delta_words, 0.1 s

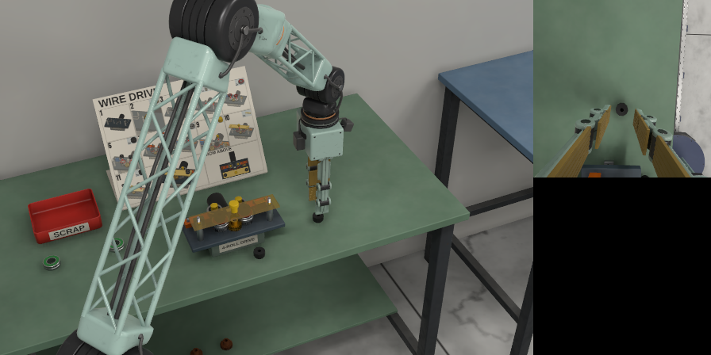R 86 1225 1487, -1 100 -1, 26 -1 -97, 47. Base. Camera 1298, -2 61 79, 100 4 0

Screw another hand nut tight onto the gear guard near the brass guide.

R down 6 tipaway 1 close 3 B500500500
